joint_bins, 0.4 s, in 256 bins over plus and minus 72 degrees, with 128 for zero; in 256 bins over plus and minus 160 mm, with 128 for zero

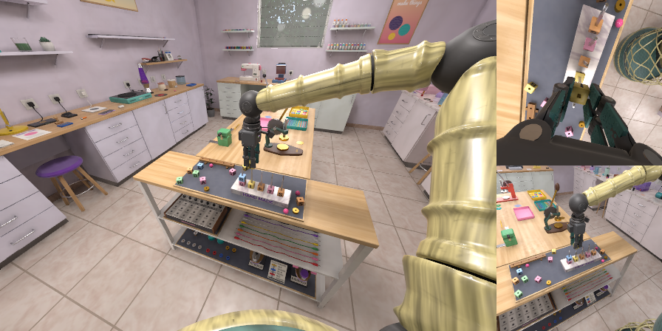R joints 135 35 48 108 -58 -71 -4, 695 -152 187, -1 0 -100, -84 55 0, 27. Torso joints 495. Base. Head -12 36. Camera 136 -20 579, 79 -17 -59, -21 -98 0

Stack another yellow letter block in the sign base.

126 128 127 130 125 131 129 1 127 128 128 128 128 128
